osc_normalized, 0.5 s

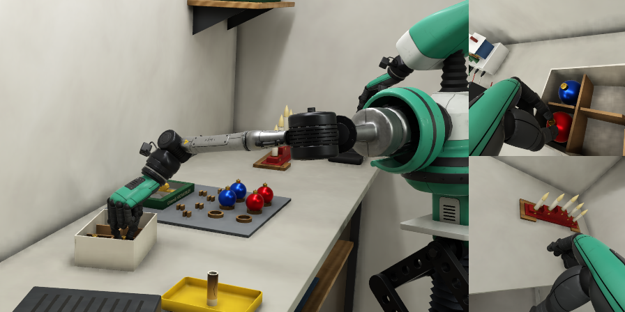R 471 -239 237, 0 0 -100, 100 0 0, 96, tips 15 -12 123, 21 106 124, 4 106 125, -13 107 122, -28 104 102. L 353 734 69, 1 5 -100, -12 -99 -5, 3, tips 15 -34 125, 16 -57 126, 6 -45 65, -10 -42 58, -22 -41 53. Base. Camera -927 1533 609, 74 -64 -23, -65 -76 4

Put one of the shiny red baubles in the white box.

[0.000, 0.000, 0.000, 0.000, 0.000, 0.000, -1.00, 0.000, 0.000, 0.000, 0.000, 0.000, 0.000, 0.000, 0.000, 0.000, 0.000, 0.000, 0.000, 0.000, 0.000, 0.000, -0.008, 0.001, 0.060, 0.000, 0.000, 0.000, 0.79, -0.002, 0.034, 0.001, -0.007, -0.056, 0.001, 0.000, 0.006, 0.019, 0.001, 0.000, 0.013, -0.002, 0.000, 0.011, 0.000, 0.000, 0.000]
